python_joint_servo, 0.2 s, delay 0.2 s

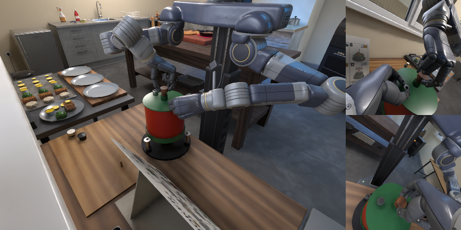R joints 6 90 -73 77 124 -104 -82, 343 38 283, 0 0 -100, -96 29 0, 26, tips 14 27 124, 24 68 125, 6 67 126, -10 40 58, -21 41 52. L joints 92 72 -102 125 116 -38 17, 346 98 243, -24 -83 -50, -96 28 0, 5, tips 16 -31 124, 16 -57 126, 7 -45 63, -10 -43 56, -22 -42 51. Torso joints 593. Base. Camera 741 526 582, -56 -61 -56, -74 67 0
right.servo_j([0.107, 1.567, -1.282, 1.350, 2.167, -1.818, -1.434])
right.gripper.move(0.026)
right.move_thumb(0.014, 0.027, 0.124)
right.move_index(0.024, 0.068, 0.125)
right.move_middle(0.006, 0.067, 0.126)
right.move_ring(-0.010, 0.040, 0.058)
right.move_little(-0.021, 0.041, 0.052)
left.servo_j([1.601, 1.250, -1.788, 2.185, 2.017, -0.658, 0.296])
left.gripper.move(0.005)
left.move_thumb(0.016, -0.031, 0.124)
left.move_index(0.016, -0.057, 0.126)
left.move_middle(0.007, -0.045, 0.063)
left.move_ring(-0.010, -0.043, 0.056)
left.move_little(-0.022, -0.042, 0.051)
torso.move(0.593)
base.move(0.000, 0.000, 0.000)

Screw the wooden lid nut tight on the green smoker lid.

right.servo_j([0.394, 1.576, -1.305, 1.694, 2.037, -1.345, -0.731])
right.gripper.move(0.011)
right.move_thumb(0.016, 0.040, 0.120)
right.move_index(0.023, 0.062, 0.124)
right.move_middle(0.006, 0.059, 0.123)
right.move_ring(-0.011, 0.042, 0.056)
right.move_little(-0.021, 0.042, 0.051)
left.servo_j([1.604, 1.243, -1.799, 2.180, 2.012, -0.657, 0.287])
left.gripper.move(0.000)
left.move_thumb(0.016, -0.046, 0.119)
left.move_index(0.018, -0.043, 0.120)
left.move_middle(0.007, -0.046, 0.063)
left.move_little(-0.021, -0.042, 0.051)
torso.move(0.596)
